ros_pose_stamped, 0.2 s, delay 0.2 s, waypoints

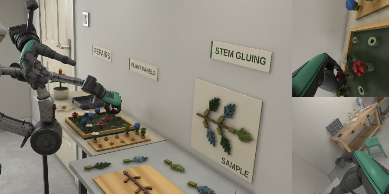R 357 -451 1224, 73 -58 -35, -65 -75 -10, 96, tips 15 -12 123, 21 106 124, 4 106 125, -13 107 122, -28 104 102. L 678 252 848, 17 56 -81, -96 26 -2, 7, tips 16 -30 124, 16 -60 125, 6 -45 62, -10 -43 56, -22 -42 51. Base. Camera 271 -1342 1414, 32 90 -28, 94 -33 3
right_pose: {position: {x: 0.3573, y: -0.4514, z: 1.2237}, orientation: {x: 0.759, y: -0.314, z: 0.547, w: 0.159}}
right_gripper: {position: 0.0960}
right_thumb: {thumb_x: 0.0149, thumb_y: -0.0121, thumb_z: 0.1231}
right_index: {index_x: 0.0211, index_y: 0.1057, index_z: 0.1242}
right_middle: {middle_x: 0.0039, middle_y: 0.1063, middle_z: 0.1253}
right_ring: {ring_x: -0.0126, ring_y: 0.1067, ring_z: 0.1216}
right_little: {little_x: -0.0281, little_y: 0.1044, little_z: 0.1022}
left_pose: {position: {x: 0.6785, y: 0.2515, z: 0.8483}, orientation: {x: -0.581, y: 0.754, z: 0.178, w: 0.251}}
left_gripper: {position: 0.0072}
left_thumb: {thumb_x: 0.0160, thumb_y: -0.0301, thumb_z: 0.1241}
left_index: {index_x: 0.0155, index_y: -0.0600, index_z: 0.1253}
left_middle: {middle_x: 0.0064, middle_y: -0.0446, middle_z: 0.0625}
left_ring: {ring_x: -0.0105, ring_y: -0.0427, ring_z: 0.0556}
left_little: {little_x: -0.0220, little_y: -0.0418, little_z: 0.0508}
base: {forward: 0.0000, left: 0.0000, turn_left: 0.000}

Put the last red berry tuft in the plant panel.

right_pose: {position: {x: 0.3574, y: -0.4513, z: 1.2239}, orientation: {x: 0.760, y: -0.314, z: 0.547, w: 0.159}}
left_pose: {position: {x: 0.6780, y: 0.2504, z: 0.8345}, orientation: {x: -0.583, y: 0.751, z: 0.170, w: 0.257}}
left_gripper: {position: 0.0000}
left_thumb: {thumb_x: 0.0185, thumb_y: -0.0490, thumb_z: 0.1181}
left_index: {index_x: 0.0185, index_y: -0.0412, index_z: 0.1183}
left_middle: {middle_x: 0.0063, middle_y: -0.0447, middle_z: 0.0625}
left_ring: {ring_x: -0.0098, ring_y: -0.0422, ring_z: 0.0561}
left_little: {little_x: -0.0215, little_y: -0.0417, little_z: 0.0508}
base: {forward: -0.0001, left: 0.0002, turn_left: 0.000}
